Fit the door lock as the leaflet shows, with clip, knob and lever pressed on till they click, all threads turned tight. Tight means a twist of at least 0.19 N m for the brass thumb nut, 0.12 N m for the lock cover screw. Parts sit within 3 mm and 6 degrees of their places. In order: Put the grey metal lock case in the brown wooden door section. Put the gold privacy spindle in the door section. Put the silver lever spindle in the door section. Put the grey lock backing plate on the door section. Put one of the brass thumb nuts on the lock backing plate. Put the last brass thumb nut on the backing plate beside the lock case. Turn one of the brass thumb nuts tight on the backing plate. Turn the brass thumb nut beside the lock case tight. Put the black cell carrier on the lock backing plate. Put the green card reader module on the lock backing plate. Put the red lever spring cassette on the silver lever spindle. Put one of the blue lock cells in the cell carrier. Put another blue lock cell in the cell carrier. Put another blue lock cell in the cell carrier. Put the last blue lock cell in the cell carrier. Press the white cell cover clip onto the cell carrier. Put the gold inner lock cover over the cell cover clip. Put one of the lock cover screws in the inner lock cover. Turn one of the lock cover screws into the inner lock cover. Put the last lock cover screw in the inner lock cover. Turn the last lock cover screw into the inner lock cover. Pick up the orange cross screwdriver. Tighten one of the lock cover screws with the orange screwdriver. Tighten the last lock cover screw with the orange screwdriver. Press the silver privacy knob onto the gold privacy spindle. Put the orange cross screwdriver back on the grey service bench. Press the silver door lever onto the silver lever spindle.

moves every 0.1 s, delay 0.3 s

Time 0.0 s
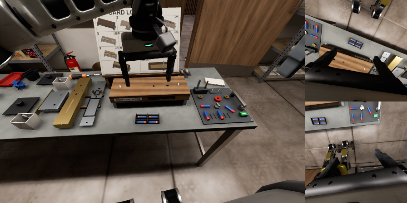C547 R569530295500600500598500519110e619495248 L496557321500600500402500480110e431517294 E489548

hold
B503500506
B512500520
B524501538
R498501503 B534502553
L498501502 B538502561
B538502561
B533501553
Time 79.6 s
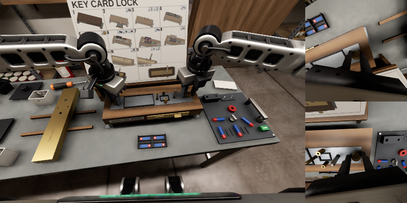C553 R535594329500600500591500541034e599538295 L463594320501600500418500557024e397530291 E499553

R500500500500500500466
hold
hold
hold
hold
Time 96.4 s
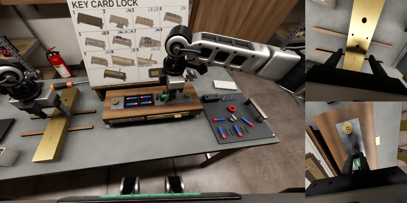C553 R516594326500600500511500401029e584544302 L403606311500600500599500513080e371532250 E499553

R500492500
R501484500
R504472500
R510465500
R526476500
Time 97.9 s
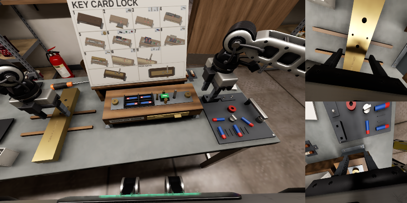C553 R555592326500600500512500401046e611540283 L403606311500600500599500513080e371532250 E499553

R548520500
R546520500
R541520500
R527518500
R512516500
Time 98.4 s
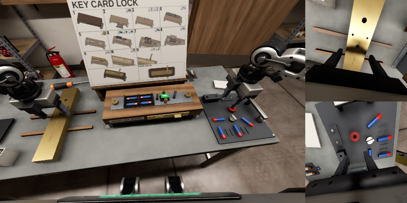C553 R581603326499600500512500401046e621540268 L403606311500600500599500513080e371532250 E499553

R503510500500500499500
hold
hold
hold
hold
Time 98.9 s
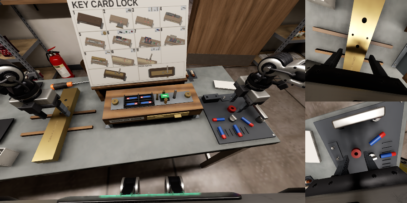C553 R591611326500600500513500401046e623540263 L403606311500600500599500513080e371532250 E499553

R500506500
R500512499
R500514499
R500513500
R500508500
hold
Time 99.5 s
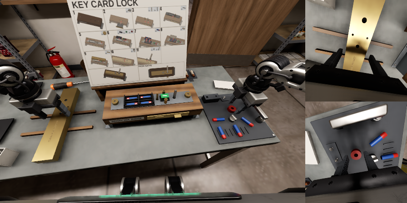C553 R591614326500600500513500401046e623541264 L403606311500600500599500513080e371532250 E499553

hold
R500500500500500500460
R500500500500500500460
R500500500500500500468
hold
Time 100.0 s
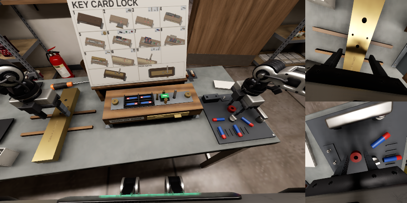C553 R591617326500600500513500401043e622542264 L403606311500600500599500513080e371532250 E499553

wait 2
R500493500
R498484500
R490473500
R480467501e499491506
R467470501e495493514
R456476500
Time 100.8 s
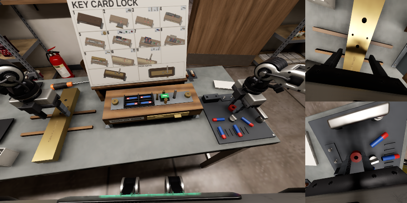C553 R591614326500600500513500401031e623541264 L403606311500600500599500513080e371532250 E499553

R452479500
R452479501
R452479501
R451479500
R451479500
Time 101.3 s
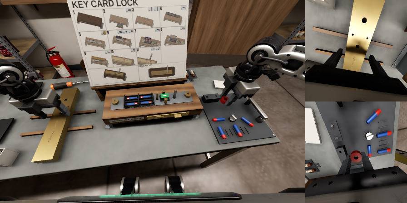C553 R572599326500600500513500401031e619539271 L403606311500600500599500513080e371532250 E499553

R452479501
R452479501
R452480500
R452484500
R455488501
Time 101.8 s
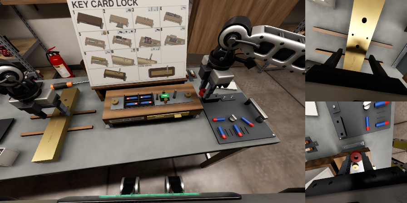C553 R547587327500600500513500401031e607540288 L403606311500600500599500513080e371532250 E499553

R468497500
R482505500
R493506500
hold
hold
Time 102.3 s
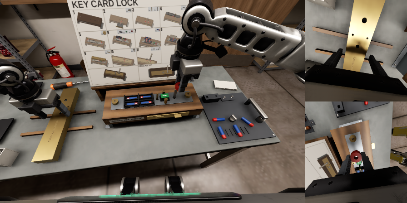C553 R523580327501600500513500401031e589538301 L403606311500600500599500513080e372532250 E499553

hold
R500503501
R500506501
R500508500
R500510500
R500514500
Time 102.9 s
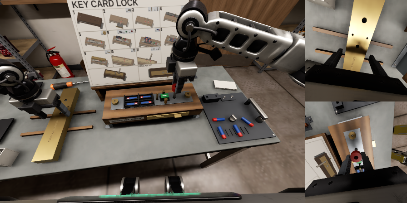C553 R522582327500600500513500401031e588539301 L403606311500600500599500513080e371532250 E499553

R501517500
R501518500
R500516500
R500512500
R500508500
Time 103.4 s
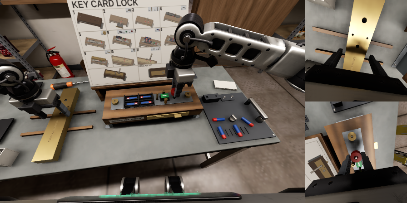C553 R522589327500600500513500401031e588542301 L403606311500600500599500513080e371532250 E499553

R500504500
hold
hold
R500501500500500500510
hold
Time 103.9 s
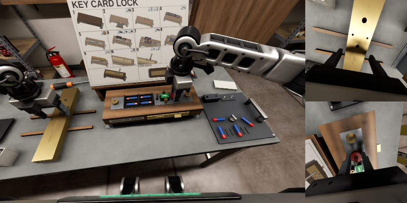C553 R522594327500600500513500401031e588544300 L403606311500600500599500513080e371532250 E499553

hold
hold
R500495500
R500486500
R503475498500497500500
R509465494499492500500
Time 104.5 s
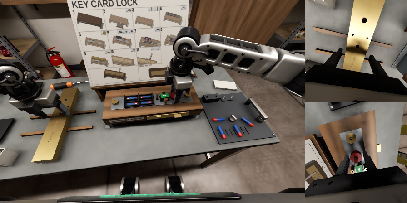C553 R522594327500600500513500401041e588545300 L403606311500600500599500513080e371532250 E499553

R521470487500481500500
R535489479500467500500
R545507473500458500500
R546518471499456500500
R545522472499457499482
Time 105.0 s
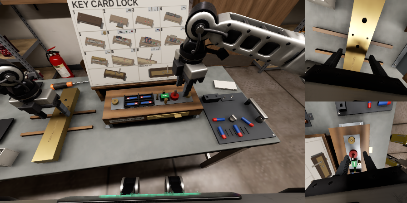C553 R528581323500600501532501405041e593539299 L403606311500600500599500513080e372532250 E499553

R545523473499457499500e539497455
R545523473500457500500
R544525473500458500500
R540529475500462500500
R533534479500468500500
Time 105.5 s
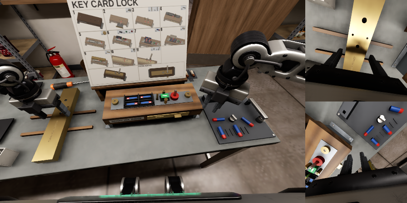C553 R552591308500600500590500457023e615539278 L403606311500600500599500513080e371532250 E499553

R523533486500477499500
R511527494500489499500
R502518499
R500508500
hold
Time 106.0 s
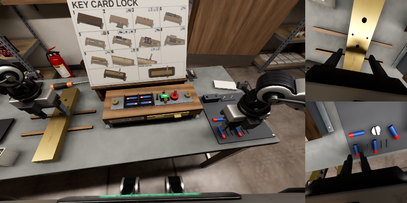C553 R569607298500600500599500512023e626537256 L403606311500600500599500513080e371532250 E499553

hold
hold
hold
R499506500
R499511500
R500514500
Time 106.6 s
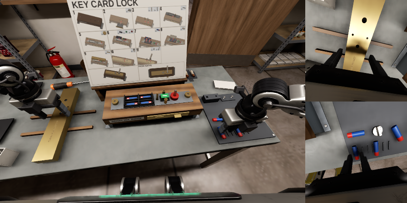C553 R570611297500600500599500513023e626538256 L403606311500600500599500513080e371532250 E499553

R500513500
R500508499
hold
hold
R500500500500500500476
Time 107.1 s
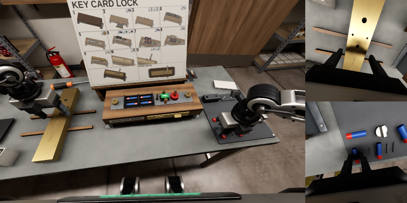C553 R569616297500600500599500513023e625540257 L403606311500600500599500513080e371532250 E499553

hold
hold
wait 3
R500492500
R499482501500501500500
R494468503500503500500
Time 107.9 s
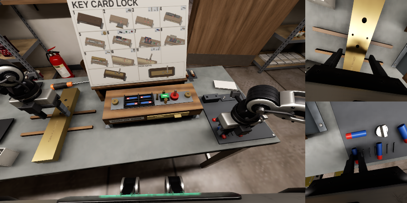C553 R569616297500600500599500513013e625540257 L403606311500600500599500513080e371532250 E499553

R487459505499507500500
R473461508499513500500
R461469511500519500500e483503541
R454475513500523500500
R452479515500524500500
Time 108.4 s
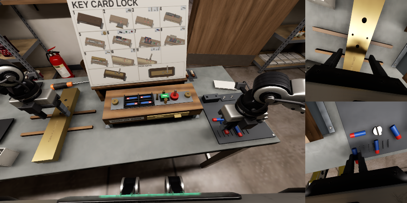C553 R567604299500600500600500507013e625538258 L403606311500600500599500513080e371532250 E499553

R450483515500525500500
R449486515500525501500
R448488516500525501500
R448489516500526500500
R449489516500526500500
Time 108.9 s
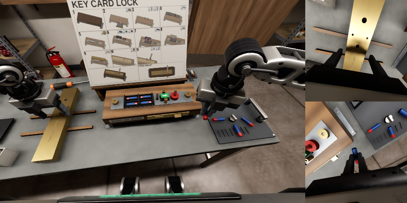C553 R543590306501600500595499467013e611540283 L403606311500600500599500513080e371532250 E499553

R449489516501526501500
R449489515501526501500
R448491515501526500500
R448496516500526500500
R448502516500526501500
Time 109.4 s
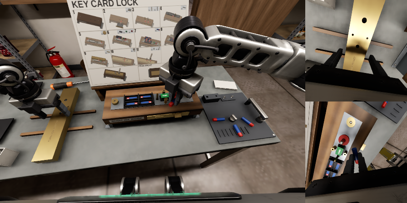C553 R516584314500600499569499428013e586541302 L403606311500600500599500513080e371532250 E499553

R450508516501525501500
R455512515501522500500
R468513511501516500500
R483513506501509501500
R494509503
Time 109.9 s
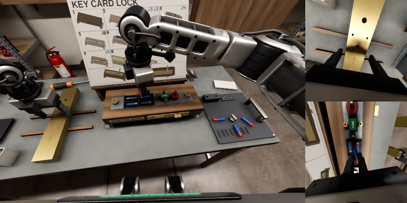C553 R488583322500600499528499404013e558540309 L403606311500600500599500513080e371532250 E499553

hold
R500500500500500500500
R501500500
hold
R500503500
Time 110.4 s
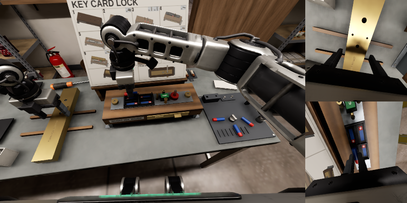C553 R479588325500600500513500401013e548541308 L403606311500600500599500513080e371532250 E499553

R500506500
R500508500
R500508500
R500507500
R500506500
R500504500
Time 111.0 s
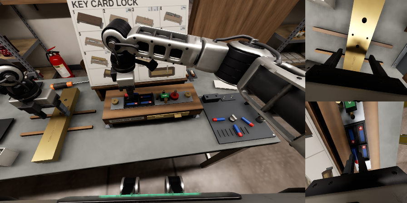C553 R479590325500600500513500401013e548542308 L403606311500600500599500513080e371532250 E499553

hold
hold
R500500501500500500510
R500500501500500500506
hold
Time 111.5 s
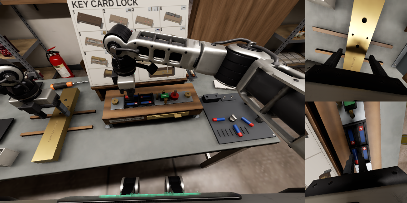C553 R479593325500600500513500401013e549543308 L403606311500600500599500513080e371532250 E499553

hold
R500496500
R500489500
R510483498
R526481496500501500500
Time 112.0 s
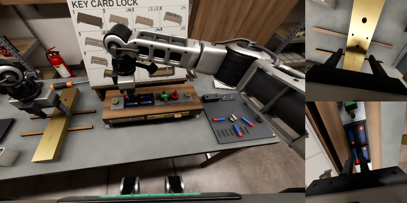C553 R479593325500600500513500401019e549543308 L403606311500600500599500513080e371532250 E499553

R541484495
R549487494
R552490493500501500505
R552492493e551487491
R553494492e550486487
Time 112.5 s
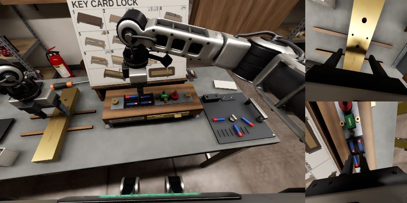C553 R491584324500600500512500401019e558540309 L403606311500600500599500513080e371532250 E499553

R553495492499501499500
R553500492
R552506493499501500500
R551512493
R549518494500501500500
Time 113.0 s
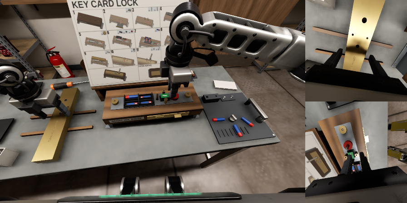C553 R519581320500600500510500401024e586536303 L403606311500600500599500513080e371532250 E499553

R548522494500501499500
R547524493
R546525494500501500500
R545528494500501500500
R542531494
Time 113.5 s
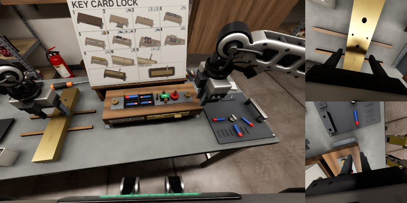C553 R546589316500600500509500400024e609539286 L403606311500600500599500513080e371532250 E499553

R538533495
R529530497500501500500
R517523498
R507514499
R502506499
